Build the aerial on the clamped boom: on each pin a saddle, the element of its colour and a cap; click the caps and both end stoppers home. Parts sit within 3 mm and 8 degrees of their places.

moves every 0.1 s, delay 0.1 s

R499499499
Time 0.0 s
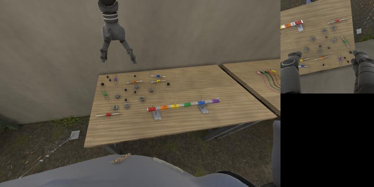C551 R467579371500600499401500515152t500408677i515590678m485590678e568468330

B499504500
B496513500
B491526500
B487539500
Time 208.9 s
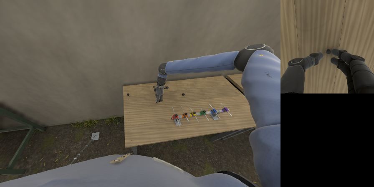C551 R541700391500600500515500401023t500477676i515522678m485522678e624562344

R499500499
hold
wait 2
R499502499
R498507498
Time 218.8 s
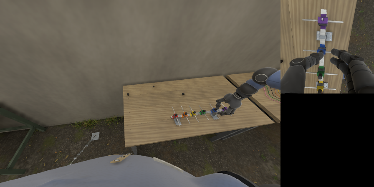C551 R661676345500600501515501401024t500475679i515521678m485521678e693550248

R495501514499500500500t500503498
R496505512t500505497
R498508507t500505497
R499509502t500509499i500495500m500495500
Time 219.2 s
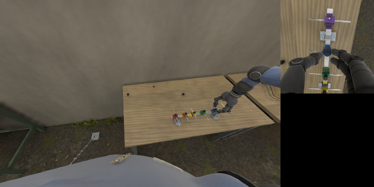C551 R659678350500600500515500401022t500476678i515521678m485521678e691549254

R500506499t500507500i500494500m500494500
R499502499t500506500i500494500
Rt500501500i500494500m500494500
Ri500494500m500494500
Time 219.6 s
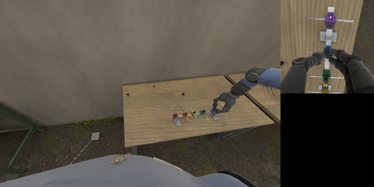C551 R659680350500600500515500401009t500483677i515514679m485515678e691550256

R499497499t500500499i500494499m500494499
R499496499t500505499i500498499m500498499
R499496500t500510497i500496498m500496498
Rt500514495i500493497m500493497
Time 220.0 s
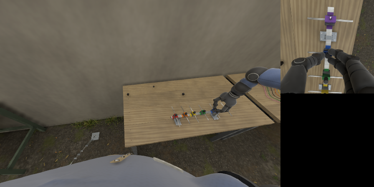C551 R659680350500600500515500401006t500483677i515512679m485512679e691550256

Rt500513494i500492496m500491496
Rt500513494i500490496m500490495
Rm500490496
hold
hold
R499498499
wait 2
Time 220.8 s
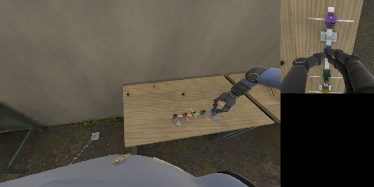C551 R659680350500600500515500401003t500485677i515510678m485512678e691550256

hold
Rt500512495i500493497m500491496
Rt500506497i500498498m500496498
Rt500499499i500505500m500503499
Rt500495500i500507500m500506500
Ri500507501m500506500
Rt500496500
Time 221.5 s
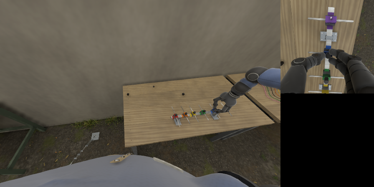C551 R659680350500600500515500401011t500482676i515515678m485516678e691550256

R497494500t500495500i500506500m500505500
R495484501
R487479508i500503500
R470483522500502500500
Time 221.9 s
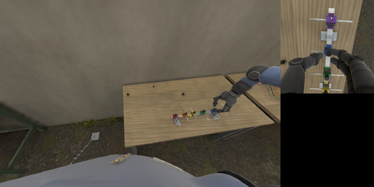C551 R658676351500600500515500401022t500477676i515521678m485521678e691549256

R454493535500503500500e485493549
R446501541499505500500e480494559
R446506542500506500500e477499559
R448508541500507500500e474503558
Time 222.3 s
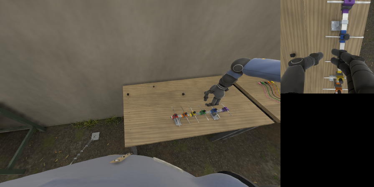C551 R640675366500600500509500400023t500476677i515522678m485522678e685546273

R448509539500508500500e472505556
R447508540501508500500e469507555
R447507540501507500500e468507551
R447508540501507500500
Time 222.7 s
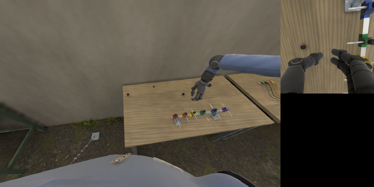C551 R618679383500600500498500400023t500476677i515522678m485522678e673547297

R447508540501507500500
R447507541501507500500
R447509540500508500500e458513546
R447508540501508500500e455511544
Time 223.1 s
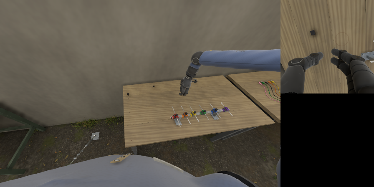C551 R596683400500600499488499401023t500476677i515522678m485522678e657550318

R448509540501507500500
R448509540501507500500
R448509540501507500500
R447508541501507500500
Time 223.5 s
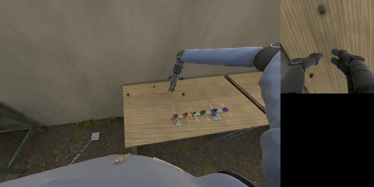C551 R575688417500600499477499403023t500476677i515522678m485522678e637556336

R447508541501507500500
R447507541501507500500e436515532
R450508538501507500500
R455507534502505499500
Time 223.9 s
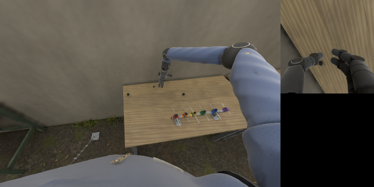C551 R553692435500600498467498406023t500476677i515522678m485522678e612562350

R464507528
R477509518
R488510509501500500500
R496509503
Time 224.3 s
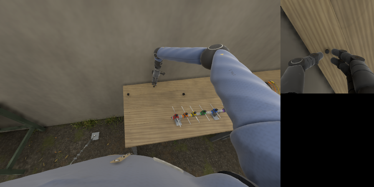C551 R540696445500600499464499407023t500476677i515522678m485522678e592567357

R499507500
R499505499
R498503499
hold
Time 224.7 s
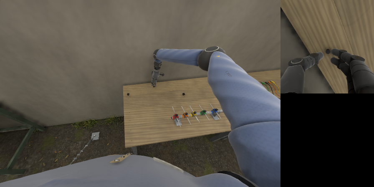C551 R539699446500600500464500407023t500476677i515522678m485522678e589570358

hold
R500499499
hold
hold
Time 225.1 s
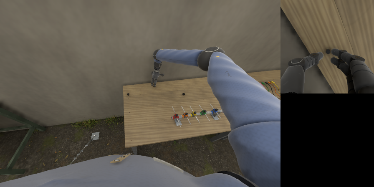C551 R539700446500600500464500407023t500476677i515522678m485522678e589570357

hold
R500502498
R500507499
R500513499500501500500
R500517499t500504500i500496500m500496500
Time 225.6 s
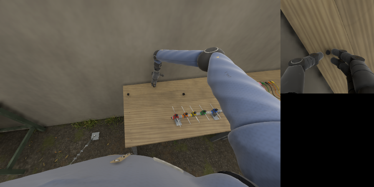C551 R540702446500600500464500407023t500476677i515522678m485522678e589572357

R500515499t500505500i500495500m500495500
R499510499t500505500i500495500m500495500
R499504499t500505500i500495500m500495500
Rt500505500i500495500m500495500
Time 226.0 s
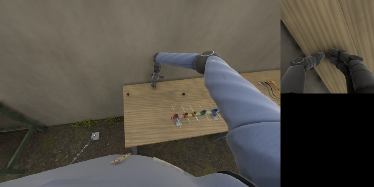C551 R540708446500600500463500407014t500481676i515518678m485518678e587576357

Rt500505500i500495500m500495500
Rt500499500i500495500m500500499
Ri500495500
Ri500494500
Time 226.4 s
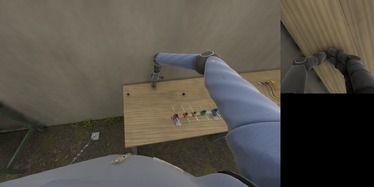C551 R540708446500600500463500407008t500483677i515512678m485515678e587576357

R499497499t500505498i500499499m500497499
R503490496t500508498i500498498m500495499
R509481492t500506498i500499498
R527478482500499500500t500505498i500497498m500495499
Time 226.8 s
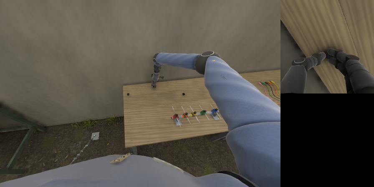C551 R540707445500600500463500407006t500484676i515510678m485515678e588575357

R543480471500497500500t500505498i500496498m500494498e553482485
R554484465500496500500t500506498m500493498e560481480
R555485464500495500500t500507498i500496499
R553488464499494500500t500508497i500495498m500492497
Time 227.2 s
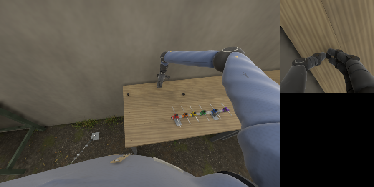C551 R556700435500600501466501406004t500485676i515510677m485515678e610567351

R553487464499493500500
R554487464499493500500m500491497
R555486465499494500500i500496499
R555487464499494500500e545486467
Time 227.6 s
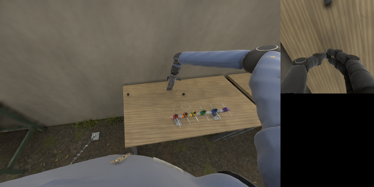C551 R579695421500600501475501403003t500486676i515509677m485515678e634560338

R554487464499493500500
R554486464499493500500
R553487464499494500500
R553487465499494500500
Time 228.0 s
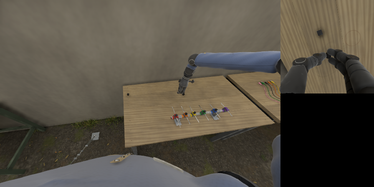C551 R602690406500600501485501401003t500486676i515509677m485514678e654554322

R554487465499494500500e533490460
R554486465499493500500e531489459
R553486465500493500500e530491456
R553487465500494499500e527494457
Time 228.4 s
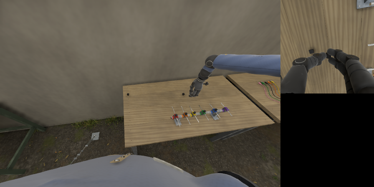C551 R626685392499600500494500400003t500486676i515509677m485514678e669550303

R554487464499494499500e526495455
R554486464499494500500i500497499m500490496e523495456
R554487464499494500500
R553487465500493499500
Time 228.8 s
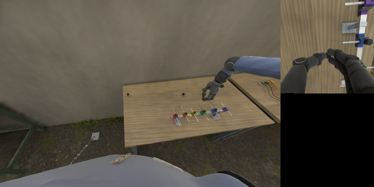C551 R649679378499600500503500400003t500486676i515509677m485514678e681546283

R553487465500494499500
R551487466500495500500e514501459
R547487469499496500500e511500464
R538490475e507502475
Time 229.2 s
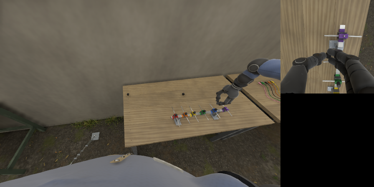C551 R672675363499600501512501401003t500486676i515509677m485514678e689546263

R528495481499499499500e505502481
R517500488
R508505493500500499500
R502507497
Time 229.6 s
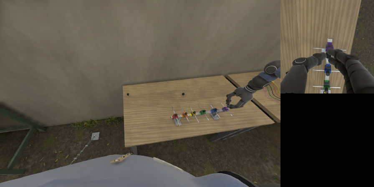C551 R685672355499600500515500401003t500486676i515509677m485514678e691546254

R500506499
R499503499
R499501499i500498499m500490495
R499500499
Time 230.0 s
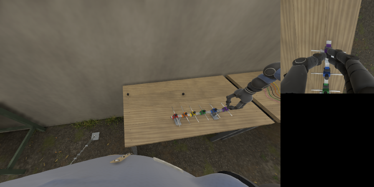C551 R686675355500600500515500401003t500486676i515509677m485514678e691547253

hold
hold
hold
R499499499
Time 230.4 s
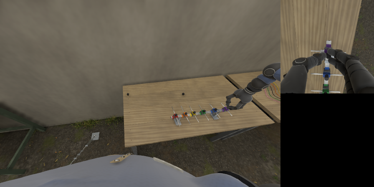C551 R686676355500600500515500401003t500486676i515509677m485514677e691548254

R501501498
R501502498
R500501499
R499501500
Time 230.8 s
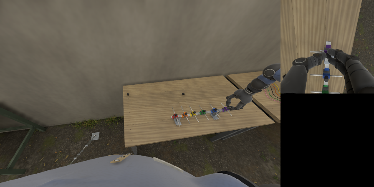C551 R687677354500600500515500401003t500486676i515509677m485514677e691548254

R498502499
R498503499
R499503499
R499502499
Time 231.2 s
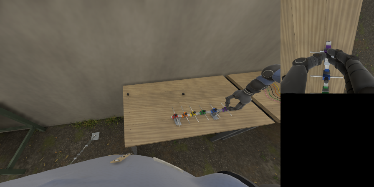C551 R687679355500600500515500401003t500486676i515509677m485514677e691548254

hold
hold
Rt500506498i500499500m500493498
Rt500502499m500498499
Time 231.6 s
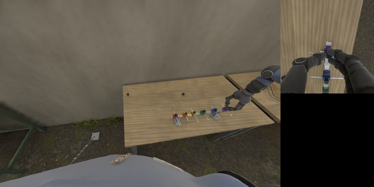C551 R687679355500600500515500401003t500486676i515509677m485513677e691549254

Rt500499500i500501500m500501500
Rt500498500i500502500m500502500
Rt500497500i500504500m500503500
Rt500496500i500505500m500504500
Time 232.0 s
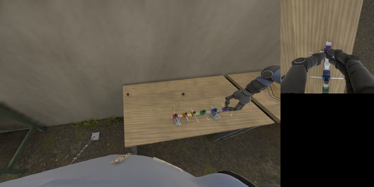C551 R687679355500600500515500401007t500483677i515510677m485515677e691549254

Rt500495500i500511501m500507501
Rm500505501
Ri500506500m500501500
Ri500502500m500499500
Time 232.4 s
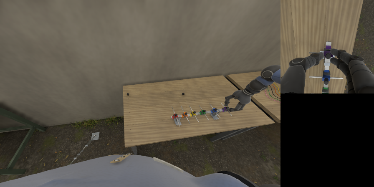C551 R687680355500600500515500401020t500478677i515520678m485521678e691549254

R499497499m500499500
R499493498
R499489495
R499487490
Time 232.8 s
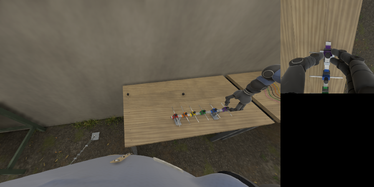C551 R687678354500600500515500401020t500478677i515521678m485520678e691549254

R500488487
R500492486
R499497488
R499499493
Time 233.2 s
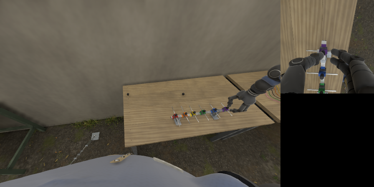C551 R687675349500600500515500401020t500478677i515521678m485520678e692549248

R499500497
R499501499
R499502499
R499503499
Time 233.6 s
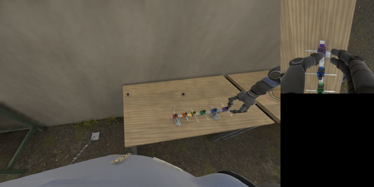C551 R687676348500600500515500401020t500478677i515521678m485520678e693549247

R499504499
R499506498
R499509498
R499511497
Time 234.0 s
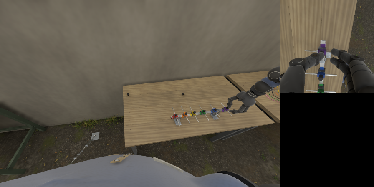C551 R688676349500600501515501401018t500480675i515521678m485520678e693550247

R499511496t500497502
R499511496t500495503
Rt500494504
R499511495
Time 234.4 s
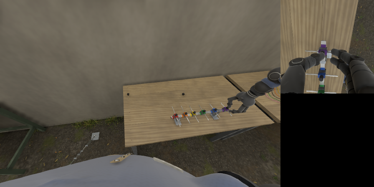C551 R688677350500600502515502401016t500482674i515521678m485520678e694550247

Rt500492505
R499510495
R499502495t500491505
R499495496t500490505
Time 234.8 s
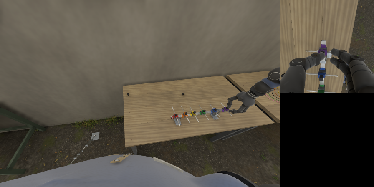C551 R688677350500600503515503401017t500481675i515521678m485520678e694550247

R498494504
R497496512t500494502
R496501515t500501499
R496505512t500505497
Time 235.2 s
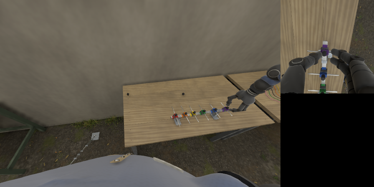C551 R687676352500600500515500401026t500472680i515521678m485520678e692549249

R497508506t500505497
R499509501t500510498i500496500m500496500
R499507499t500507499i500495500m500495500
R499503499t500505500i500495500m500495500
